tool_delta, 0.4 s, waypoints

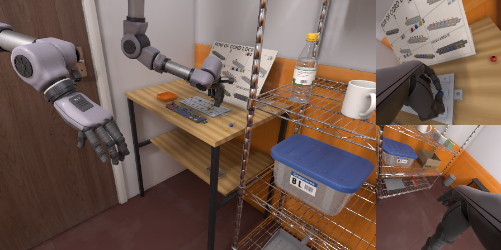R -204 303 478, 0 100 0, 94 0 -35, 96, tips 15 -12 123, 26 105 124, 5 106 125, -16 106 122, -40 102 103. L 136 428 1038, 0 100 0, -31 0 -95, 0, tips 15 -35 109, 22 -55 110, 5 -44 67, -12 -41 59, -27 -38 54. Base. Camera 1273, 0 45 89, 100 1 0

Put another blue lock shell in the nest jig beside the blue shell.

R500499500t500500500i500500500r500500500 L371512489500500534501t501495498i500505497m500500500r500500500l500500500 B500500500
